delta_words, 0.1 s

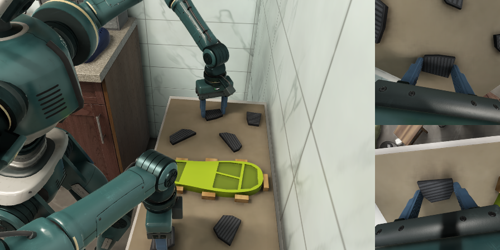R -57 631 381, 1 100 1, -1 -1 100, 65. L 83 649 845, 1 100 0, -97 1 -25, 59. Base. Camera 683, 0 64 77, 100 1 0

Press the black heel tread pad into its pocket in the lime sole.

R up 29 away 2 cw 2 close 7 L right 0 tipaway 0 close 6 B500500500
